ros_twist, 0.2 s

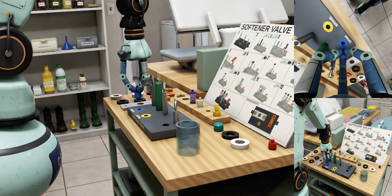R 323 121 95, 0 0 -100, -45 89 0, 7, tips 0 -11 146, 11 6 146, -10 5 146. Base. Camera 174 -890 340, 16 95 -26, 98 -19 -5

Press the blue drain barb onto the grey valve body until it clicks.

twist: {linear: {x: 0.000, y: -0.001, z: -0.077}, angular: {x: 0.00, y: 0.00, z: 0.00}}
gripper: {position: 0.000}
thumb: {thumb_x: 0.000, thumb_y: 0.000, thumb_z: 0.000}
index: {index_x: 0.000, index_y: 0.000, index_z: 0.000}
middle: {middle_x: 0.000, middle_y: 0.000, middle_z: 0.000}
cmd_vel: {linear: {x: 0.000, y: 0.000}, angular: {z: 0.00}}
